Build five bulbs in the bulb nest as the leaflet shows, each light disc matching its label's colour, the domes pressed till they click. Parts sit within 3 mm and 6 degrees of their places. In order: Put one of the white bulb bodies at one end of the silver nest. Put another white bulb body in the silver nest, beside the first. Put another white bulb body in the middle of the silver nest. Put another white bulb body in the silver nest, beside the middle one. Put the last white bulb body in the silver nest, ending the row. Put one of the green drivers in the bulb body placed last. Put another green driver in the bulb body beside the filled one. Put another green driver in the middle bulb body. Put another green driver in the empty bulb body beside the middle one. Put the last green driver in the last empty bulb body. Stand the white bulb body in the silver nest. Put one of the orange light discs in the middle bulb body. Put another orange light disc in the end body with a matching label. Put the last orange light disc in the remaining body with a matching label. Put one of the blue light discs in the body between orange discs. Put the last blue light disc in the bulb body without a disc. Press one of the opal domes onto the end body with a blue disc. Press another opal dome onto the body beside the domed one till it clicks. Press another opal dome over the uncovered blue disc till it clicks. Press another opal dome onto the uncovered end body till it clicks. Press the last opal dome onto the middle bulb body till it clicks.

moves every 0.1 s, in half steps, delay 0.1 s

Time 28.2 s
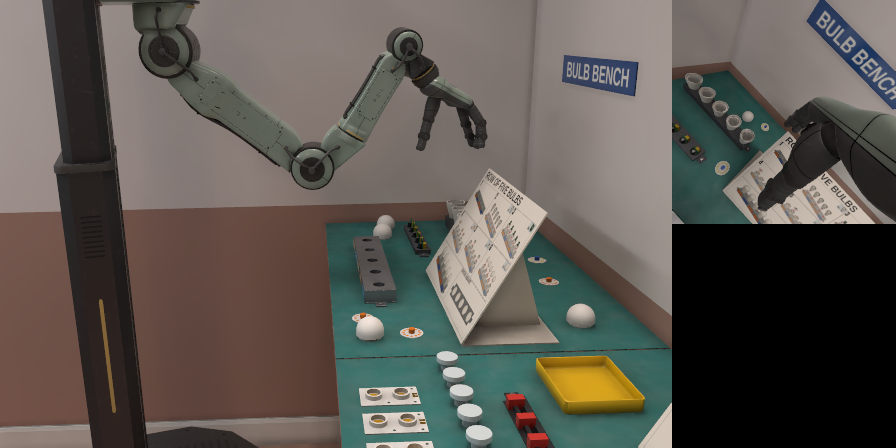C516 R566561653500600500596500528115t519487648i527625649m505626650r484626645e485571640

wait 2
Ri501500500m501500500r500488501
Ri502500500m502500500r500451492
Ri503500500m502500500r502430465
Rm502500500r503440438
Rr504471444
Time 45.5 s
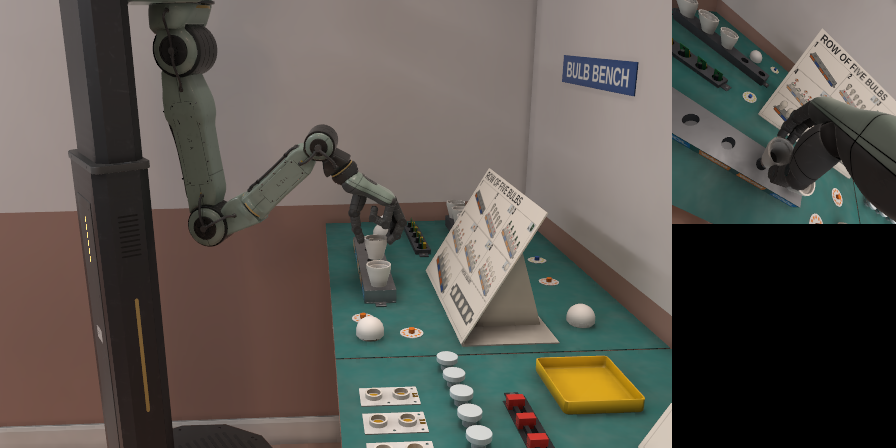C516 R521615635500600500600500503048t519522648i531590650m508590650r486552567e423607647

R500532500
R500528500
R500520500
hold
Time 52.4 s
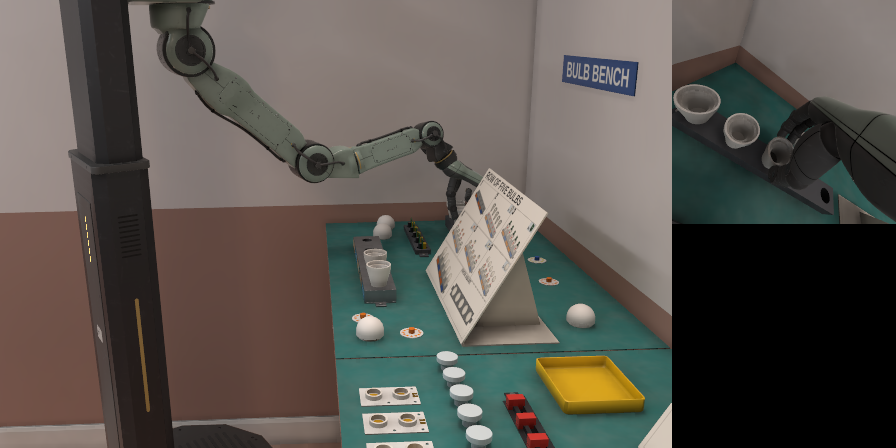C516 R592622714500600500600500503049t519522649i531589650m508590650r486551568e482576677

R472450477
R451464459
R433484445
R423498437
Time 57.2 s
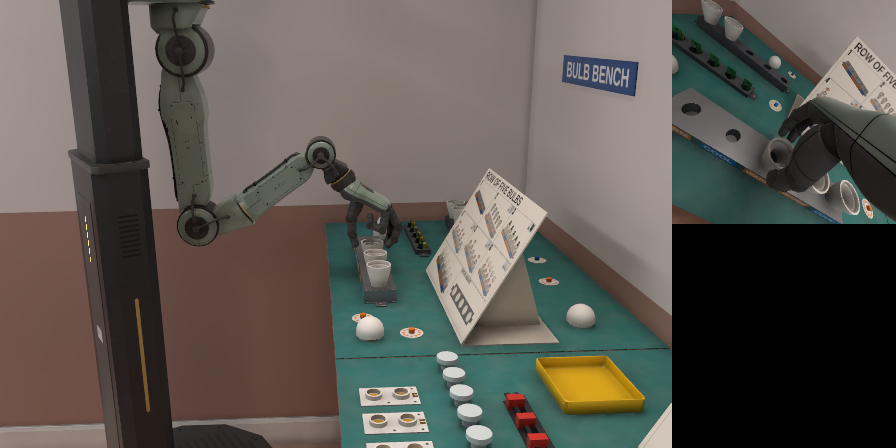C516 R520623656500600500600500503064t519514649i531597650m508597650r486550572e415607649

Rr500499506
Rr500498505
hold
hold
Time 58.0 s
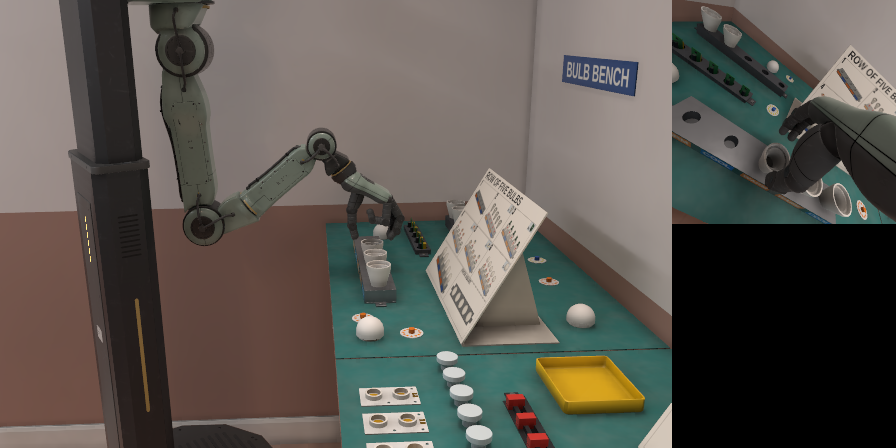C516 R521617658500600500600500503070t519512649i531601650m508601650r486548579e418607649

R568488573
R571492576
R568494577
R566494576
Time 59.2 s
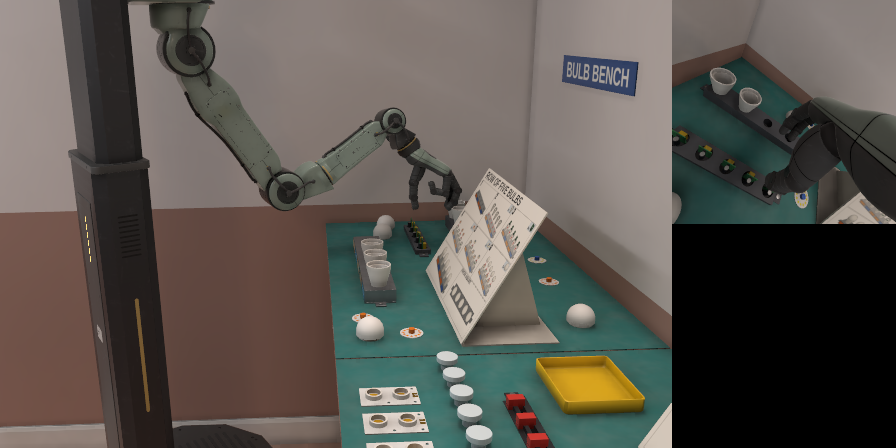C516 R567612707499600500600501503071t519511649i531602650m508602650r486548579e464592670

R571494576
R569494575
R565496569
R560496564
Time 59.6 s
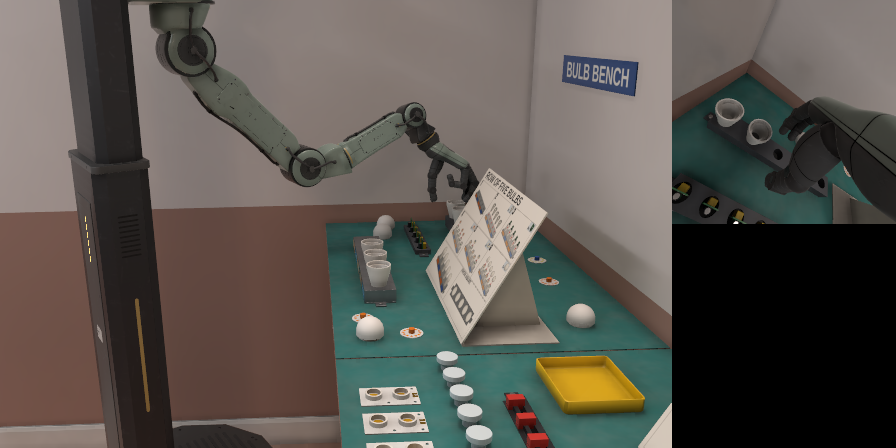C516 R582611724498600500600502503071t519511649i531602650m508602650r486548579e477579680

R547506548
R529520531
R514522514
hold
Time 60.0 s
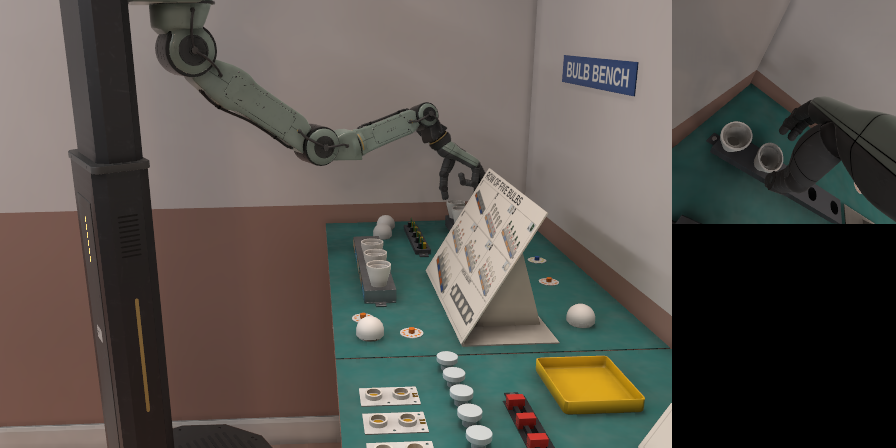C516 R590613734499600500600501503071t519511649i531602650m508602650r486548579e485567688

hold
R501500498
hold
R500516500
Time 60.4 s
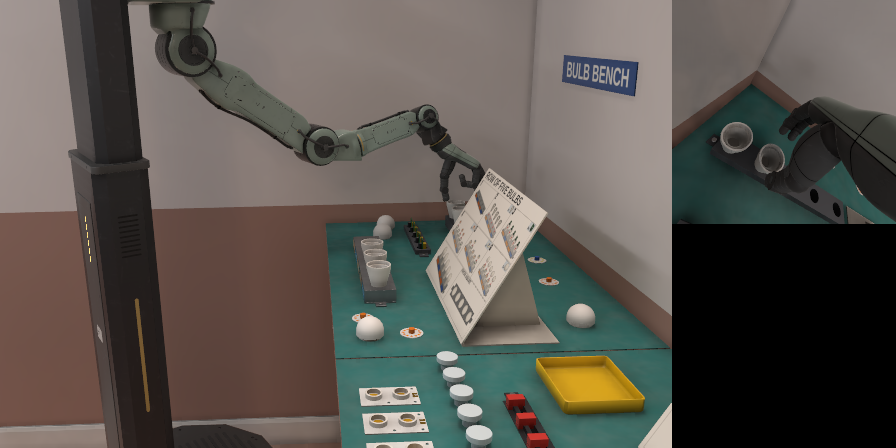C516 R591614734500600500600500503071t519511649i531602650m508602650r486548579e485567688

R500538500t500501500m500499500
R501544498t500504500i499496500m500496500
R501534498t500508500i499493500m500492500
R500520500t500510500i500490500m500490500
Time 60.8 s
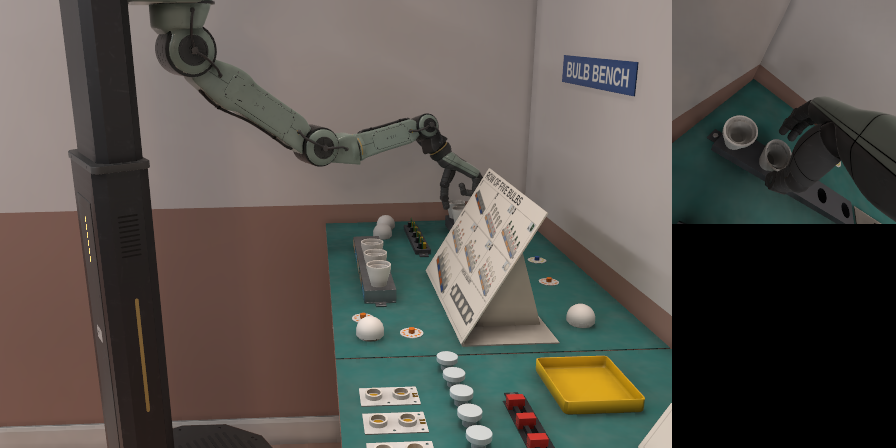C516 R591621734500600500600500503067t520513649i531600650m508599650r486548579e485567687

Rt500511500i500489500m500489500
Rt500508500i500495500m500495500
Rt500497500i500495500m500500499
Rt500502499i500498499m500498499
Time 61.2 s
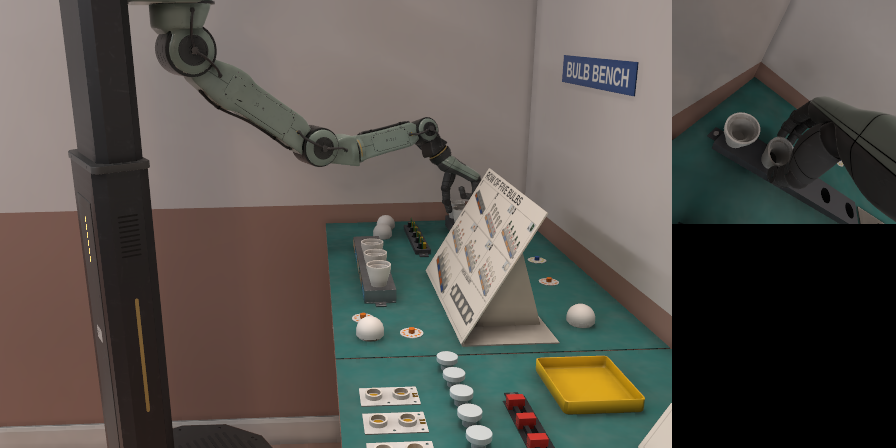C516 R591623734500600500600500503050t520521649i531591650m508591650r486548579e485568687

Rt500507499i500496499m500495499r500501497
Rt501515498i499495499m500493499r500500496
R500484500
R500460500t501514498i499493499m500493499r500500497
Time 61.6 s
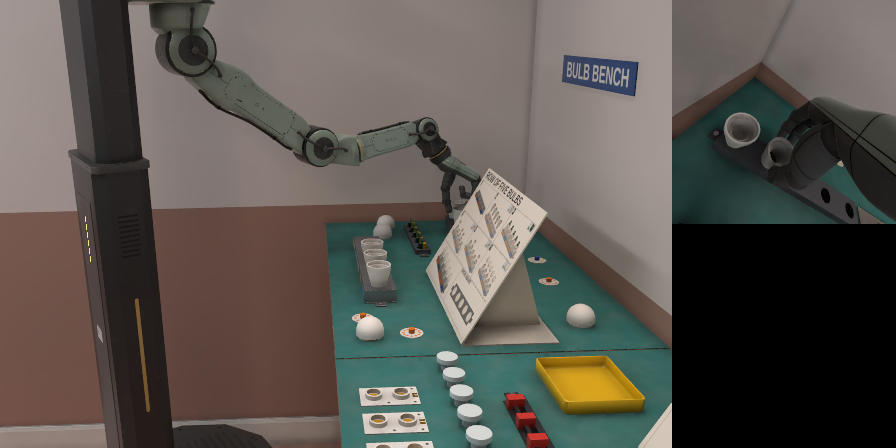C516 R591623734500600500600500503049t519521649i531589650m508589650r486548576e485568687

R487448489t501513498r500500497
R469450474r500501497
R452468462r500501497
R440486453r500501497
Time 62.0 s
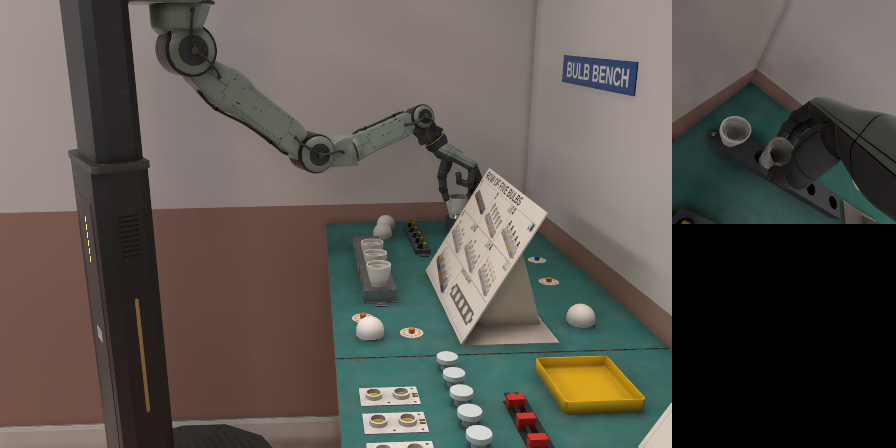C516 R586612730501600501600499503048t520522649i531589650m508589650r486549573e483571686

R432498446
R426500440r500501497
R419500435
R415500434
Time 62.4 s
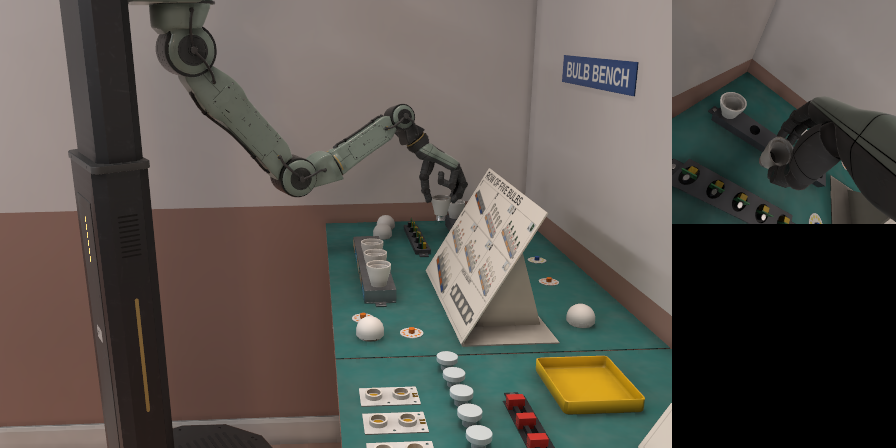C516 R571611718501600501600499503048t520522649i531589650m508589650r486550569e471585678

R417500435m499493498r500501499
R417500435
R418500433
R418500433
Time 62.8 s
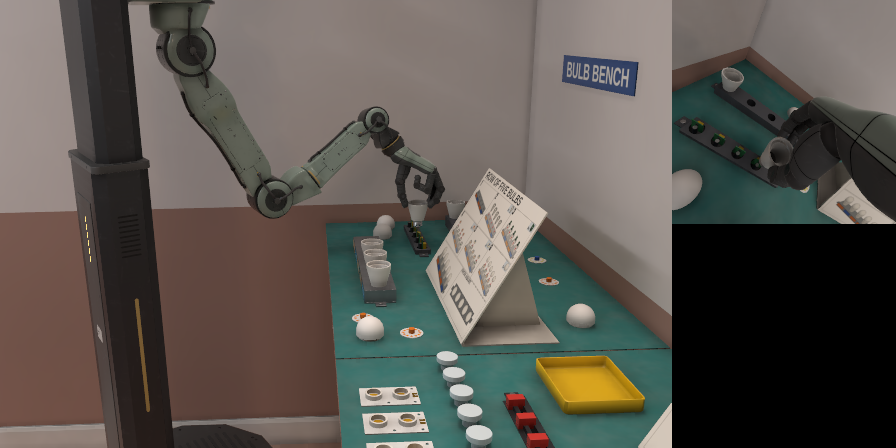C516 R553611703501600501600499503048t520522649i531589650m508589650r486551568e456596668

R417498435
R417498435
R417500435
R417500435
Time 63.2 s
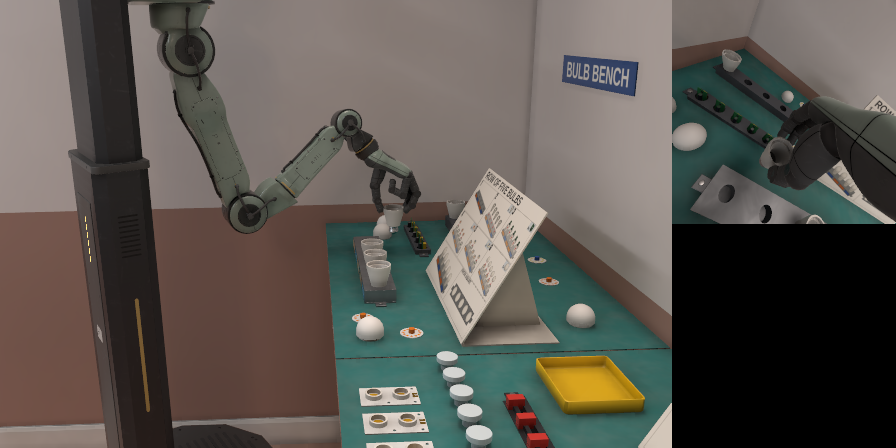C516 R534610689501600501600499503048t520522649i531589650m508589650r486551568e441603660

R425504442
R447516458
R470524477
R489516490
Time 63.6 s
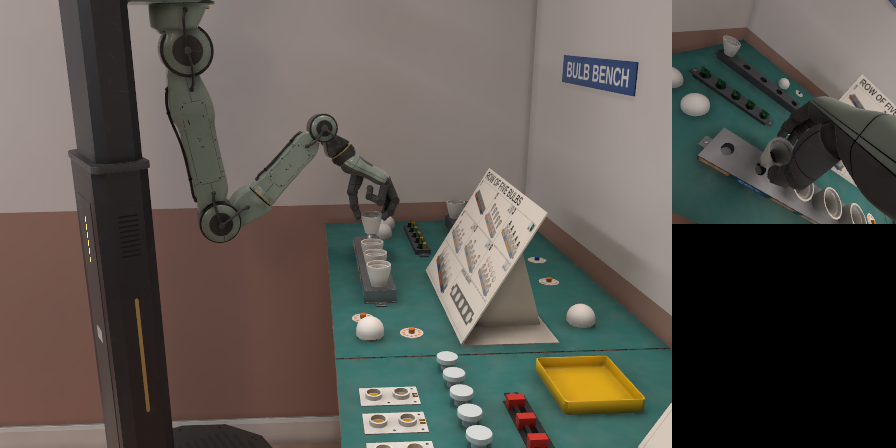C516 R520612678501600501600499503048t520522649i531589650m508589650r486551568e425606653

R499506497
hold
hold
R497514501
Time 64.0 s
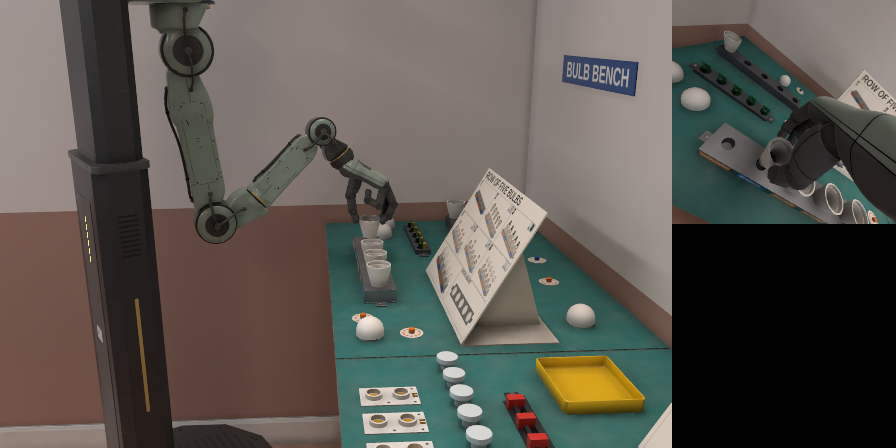C516 R520613677500600501600500503048t520522649i531589650m508589650r486551568e423607652

R499530502
R499536502
R499532502
R498528499
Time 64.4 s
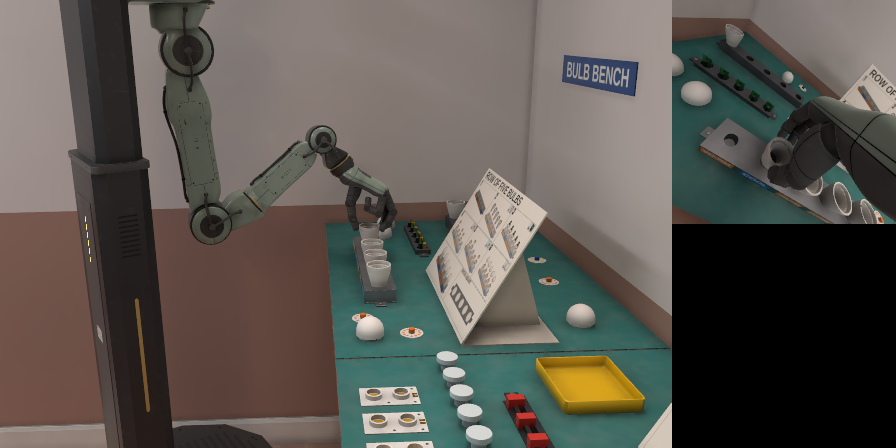C516 R520619678500600500600500503048t520522649i531589650m508589650r486551568e420607651

R500520500
hold
R500502500t499513498m501493498
hold
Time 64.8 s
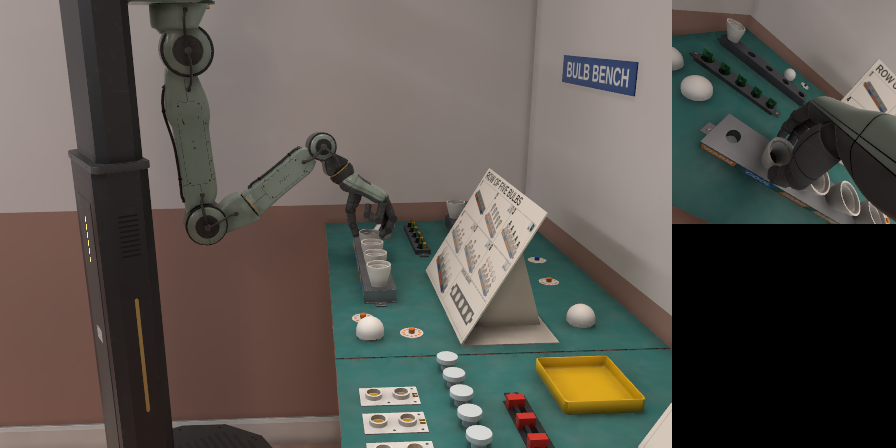C516 R520623677500600500600500503048t520522649i531589650m508589650r486551568e418607650

hold
Rt500506499i500497500m500496499
Rt501500500i500501500m499500500
Rt501500500
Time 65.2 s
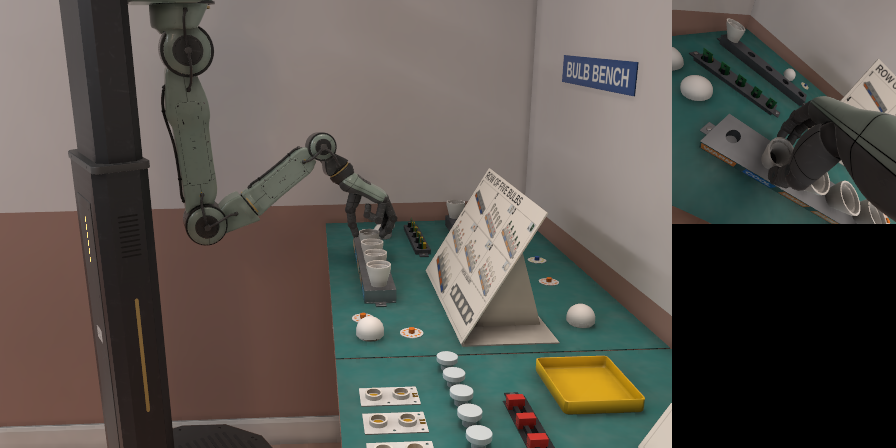C516 R520623677500600500600500503049t519521649i531589650m509589650r486551568e417607650

Rt501500500i500501500m499501500
Rt500499500i500501500m500501500
Ri500502500m500501500
Rt500495500i500505500m500505500r500500501
Rt500494500i500507500m500507500r500498505
Rt500496500r500499506
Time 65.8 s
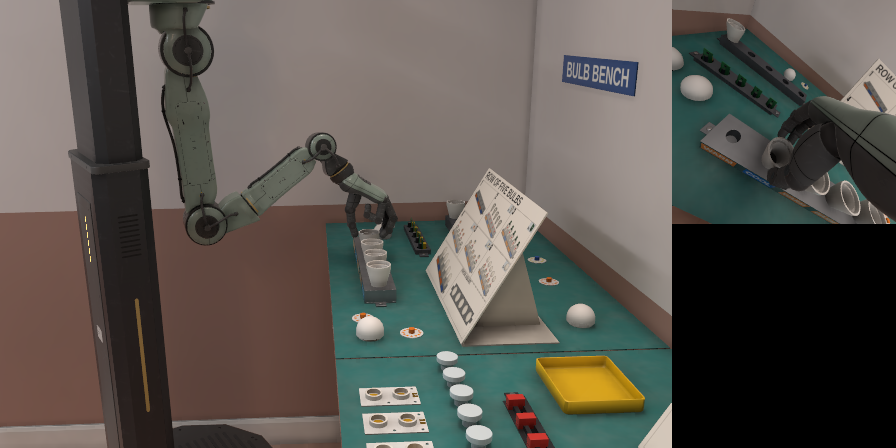C516 R520623677500600500600500503055t519518649i531592650m508592650r486551568e417607650

Rr500499506
Rr500499506
Rr500499505
Rr500499504
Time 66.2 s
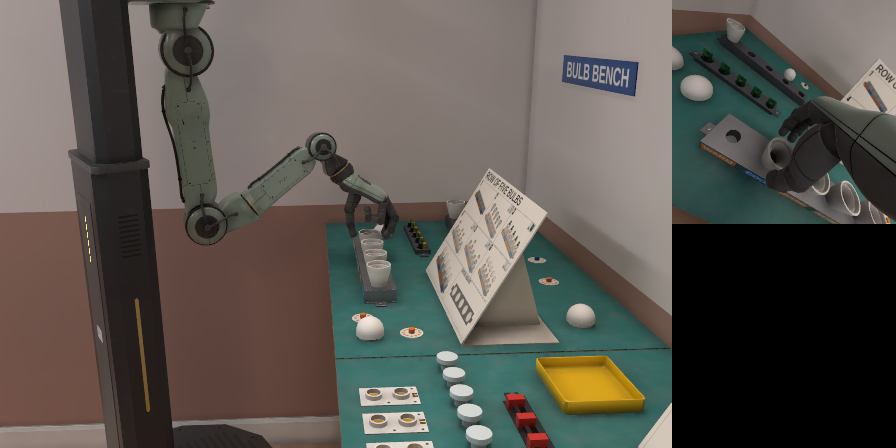C516 R520623677500600500600500503064t519514649i531598650m508598650r486549575e417607650

hold
hold
R499474502t500497500i500503500m500504500
R504450506t500496500i500504500
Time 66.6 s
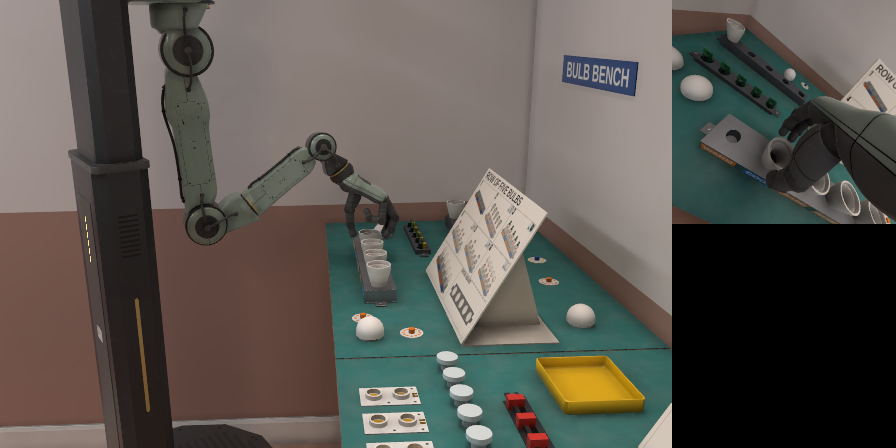C516 R519623677500600500600500503065t519514649i531598650m508598650r486548579e417607650

R523442525500496500500
R543448547500492500500
R560468564500490500500
R570490573499488502500
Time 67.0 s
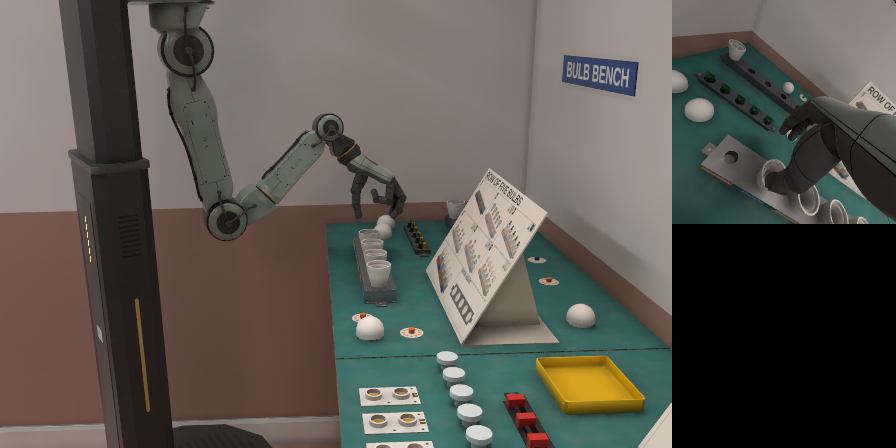C516 R526611685500600500600500507072t519511649i531602650m508602650r486548579e429606654

R572498574500488500500
R571500576501488498500
R571500576501488498500
R571500576501486498500
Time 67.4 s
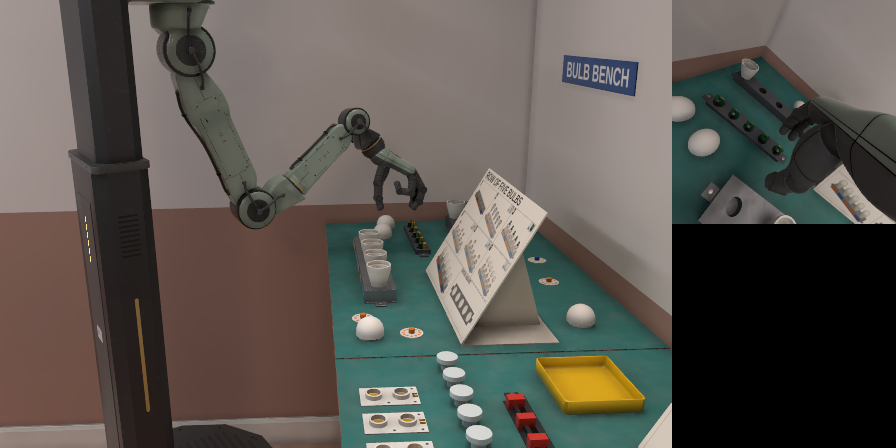C516 R542610701499600500599501516072t519510649i531602650m508602650r486548579e446601663

R571500576501486498500
R571500576503486499500
R571500576503486497500
R571500576501488496500
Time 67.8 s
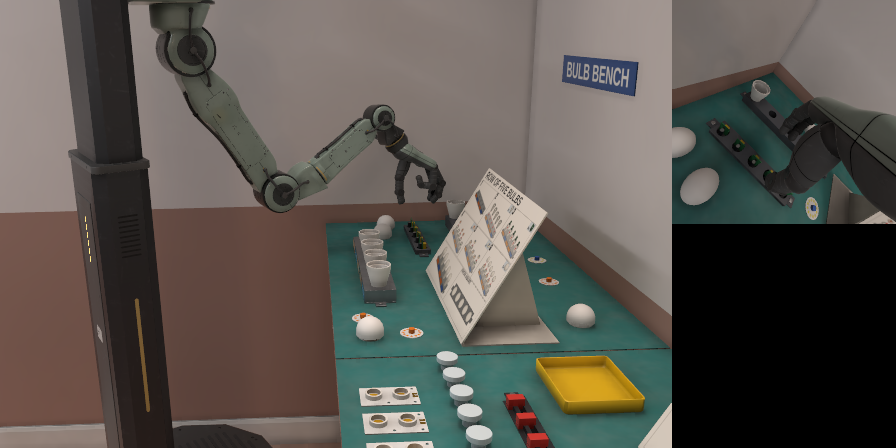C516 R557610718499600499596502526072t519510649i531602650m508602650r486548579e460593671

R571500576501488498500
R572502574503488499500
R568502571503488497500
R563500567501490496500
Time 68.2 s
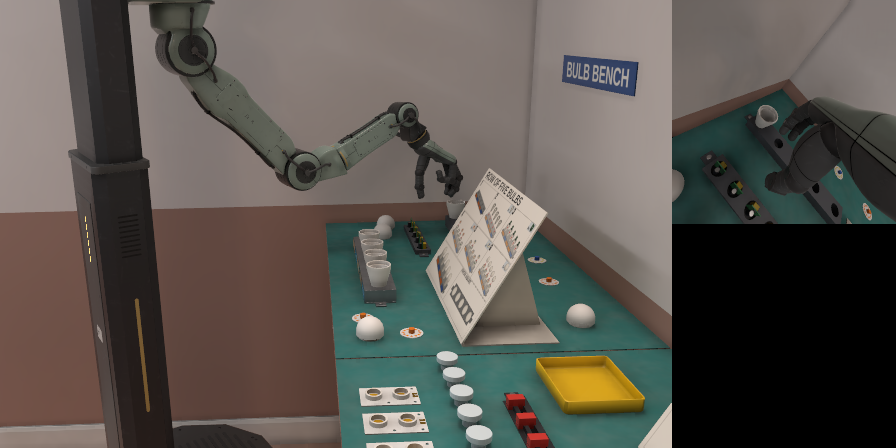C516 R573611735498600499594502535072t519510649i531602650m508602650r486548579e474582681

R555500560501492496500
R550500551503494497500
R547500548503494497500
R539508541501494496500
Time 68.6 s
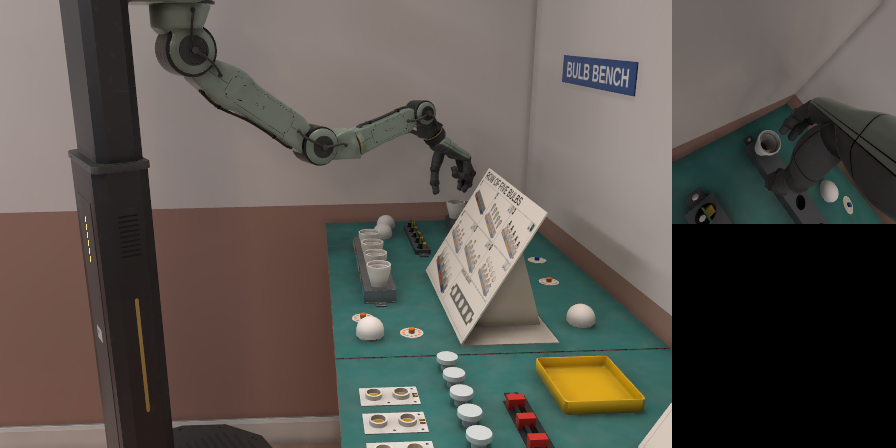C516 R585610748499600499591502541072t519510649i531602650m508602650r486548579e485567689

R526522528
R516524514
R507512505
hold
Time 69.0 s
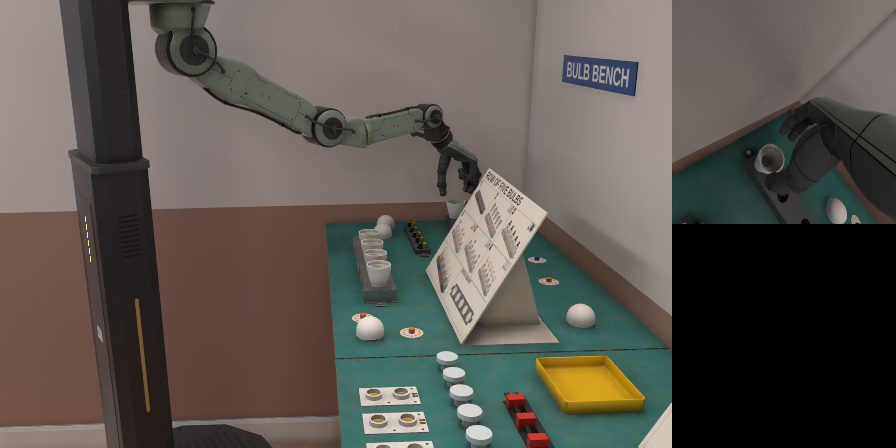C516 R590614753499600499590501543072t519510649i531602650m508602650r486548579e491556693

hold
R500522500
R500544500t500502500i500498500m500498500
R500544500t500506500i500495500m500495500
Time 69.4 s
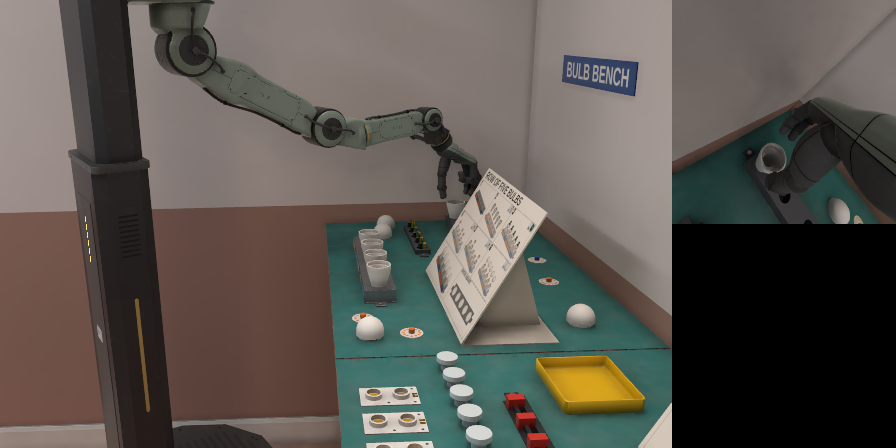C516 R590617753500600500590500543072t519510649i531602650m508602650r486548579e490556693

R501530498t500509500i500492500m500492500
R499514497t500511500i500490500m500490500
Rt500511500i500489500m500489500
R500500500t500502500i500498500m500499500
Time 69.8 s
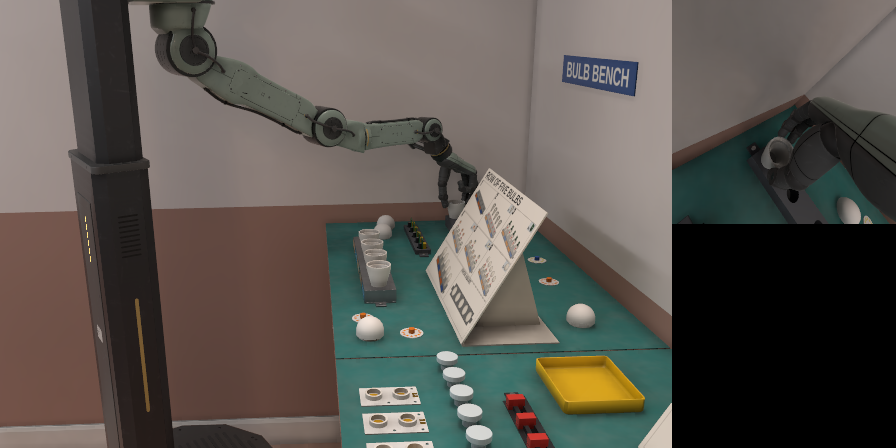C516 R590623753500600500590500543053t519520649i531592650m508592650r486548579e491556693

Rt501506499i499498499m500498499r500500498
Rt501511498i499497499m500496498r500500496
Rt501511498i499495499
R500496500t500511498i500493499m500493498r500500497
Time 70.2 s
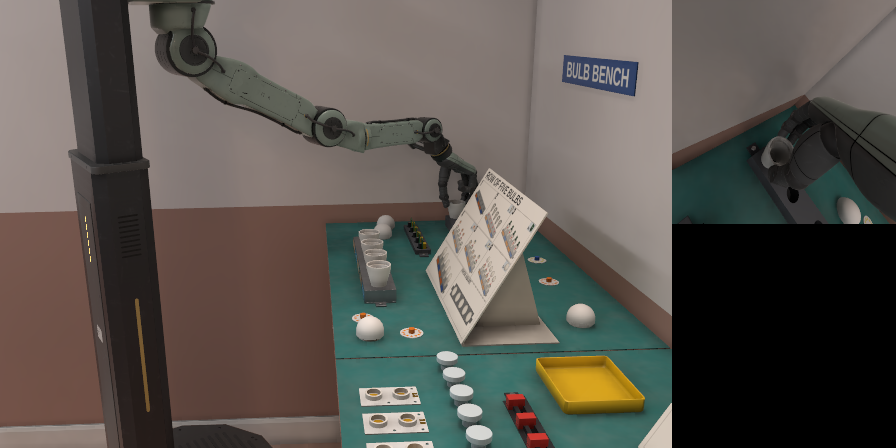C516 R590623753500600500590500543049t520523648i530591650m508591649r486549577e491556693

R500476500r500500497
R498456499m500493499r500500497
R486454491t500512498r500501497
R473462480r500501497
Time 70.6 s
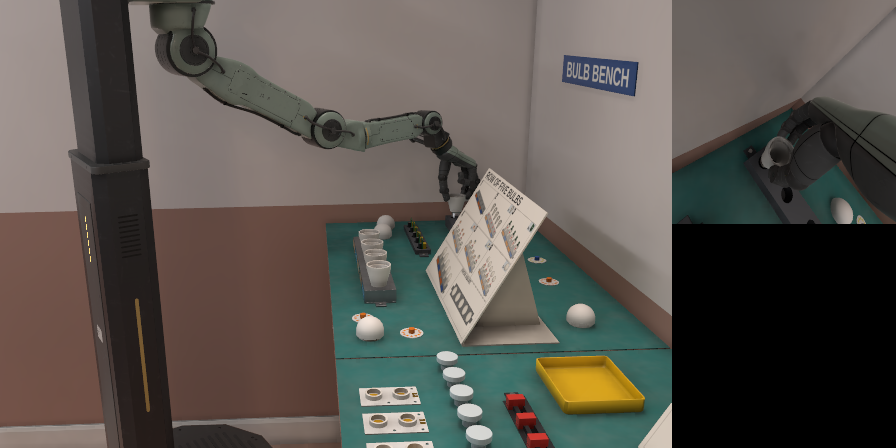C516 R590616753500600500590500543048t519522648i531590650m508590649r486549573e490557693

R465472473
R457484466r500501497
R449496459
R442500454499498502500
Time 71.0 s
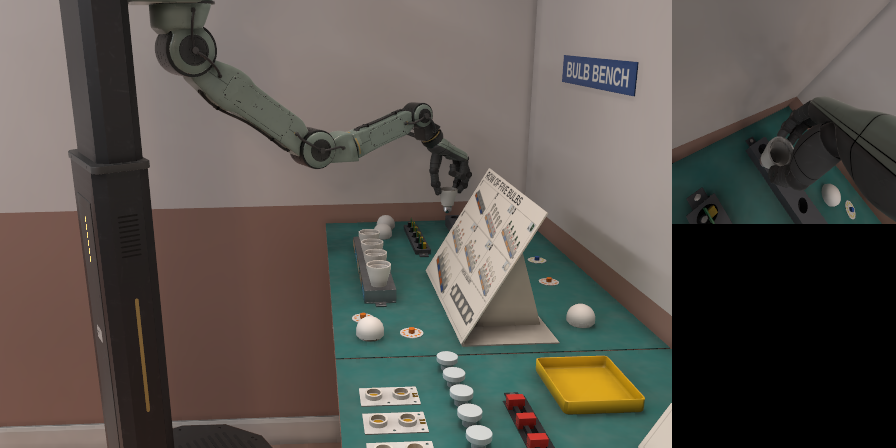C516 R581611746501600500590499543048t519523648i531590650m508590650r486550569e483569688

R435500450t501512499r500502498
R428500445
R423500441
R418500437
